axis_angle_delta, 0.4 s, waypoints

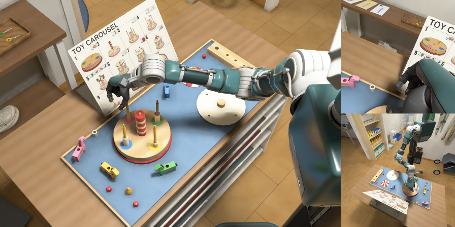R 559 -362 198, 24 28 -93, 73 -69 -2, 20, tips 15 22 124, 15 72 125, 6 43 74, -10 40 66, -21 39 60. Base. Camera 392 365 1193, -1 -56 -83, -100 2 1

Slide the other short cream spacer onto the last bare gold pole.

position: 6.9 1.2 -5.0; rotation: -0.03 -0.01 -1.00 25.3; gripper: 2.0; thumb: 0.0 -0.1 0.0; index: 0.0 0.0 0.0; middle: 0.0 0.0 0.0; ring: 0.0 0.0 0.0; little: 0.0 0.0 0.0
base: 0.0 0.0 0.0
